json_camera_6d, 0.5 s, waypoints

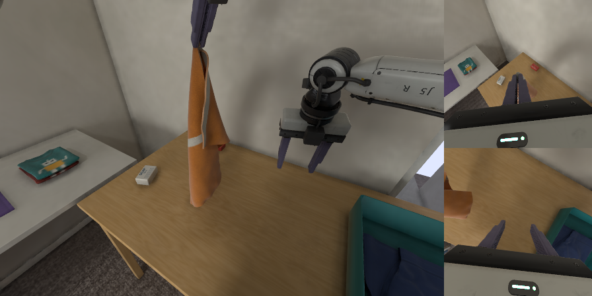R 201 46 494, 5 68 73, 97 13 -18, 71. L -52 -240 399, -27 20 94, 92 -23 32, 4. Base. Head 14 36. Camera 1354, 0 -81 -58
{"right": {"position": [0.201, 0.046, 0.494], "rotation": [0.220, -0.718, 0.660, 0.974, 0.129, -0.184], "gripper": 0.071}, "left": {"position": [-0.052, -0.240, 0.399], "rotation": [-0.275, -0.954, 0.118, 0.922, -0.226, 0.315], "gripper": 0.004}, "base": [0.000, 0.000, 0.000], "head": [0.248, 0.621]}

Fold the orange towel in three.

{"right": {"position": [0.201, 0.046, 0.494], "rotation": [0.220, -0.719, 0.660, 0.974, 0.129, -0.184], "gripper": 0.071}, "left": {"position": [-0.052, -0.240, 0.399], "rotation": [-0.275, -0.954, 0.117, 0.921, -0.227, 0.316], "gripper": 0.004}, "base": [0.000, 0.000, 0.000], "head": [0.247, 0.620]}
